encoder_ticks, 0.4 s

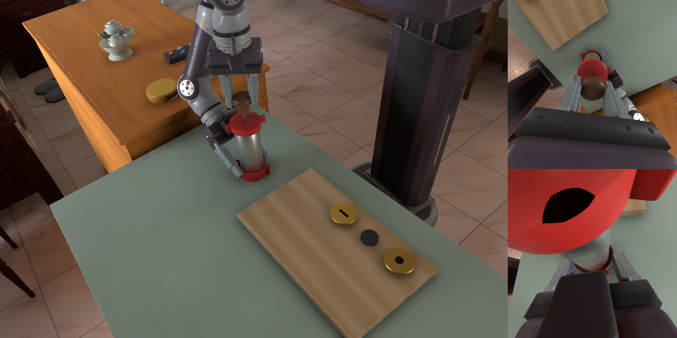R joints -12 101 0 47 -115 -58 39, 486 77 805, -19 75 -64, 97 23 -1, 67. L joints -14 38 26 82 0 33 -111, 484 84 991, 0 -1 -100, 83 -56 1, 40. Torso joints 834. Base. Camera 739 698 1452, -27 -65 -71, -87 48 -11
1911,3202,2048,2581,743,1386,2490,67,1891,2479,2343,2986,2054,2427,789,40,834,0,0,2048

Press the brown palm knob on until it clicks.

1912,3202,2047,2581,741,1386,2493,58,1893,2496,2348,2978,2055,2415,786,31,833,0,0,2048
